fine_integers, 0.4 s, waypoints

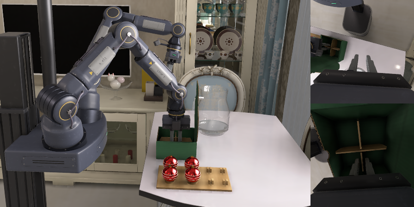R 468 40 800, 1 -1 -100, 100 0 1, 18. L 421 347 1012, -21 -22 -95, -17 97 -18, 24. Base. Camera 451 -1414 1413, -5 96 -29, 100 5 1
46770,4021,80030,22084,22127,-68,1776,42068,34677,101186,2163,-28875,2982,2366,0,0,0

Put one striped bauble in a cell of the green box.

46772,3988,83833,22076,22123,-69,1776,42067,34670,101188,2163,-28875,2984,2366,2,1,0
